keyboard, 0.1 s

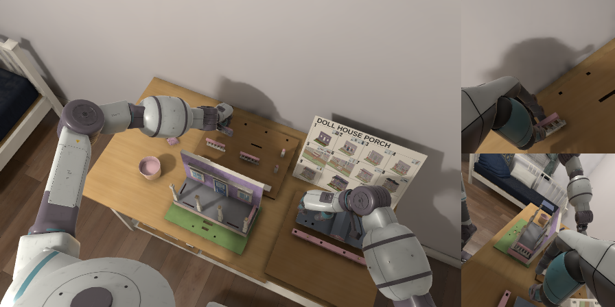R 266 1177 368, 0 100 0, -90 0 43, 11, tips 22 36 153, 23 80 155, 9 55 93. L -37 1361 819, -6 100 3, -42 0 -91, 5, tips 21 -44 153, 34 -69 155, 8 -69 154. Base. Camera 1441, 0 89 45, 100 0 0

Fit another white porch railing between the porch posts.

R> x1 L> r5 x5
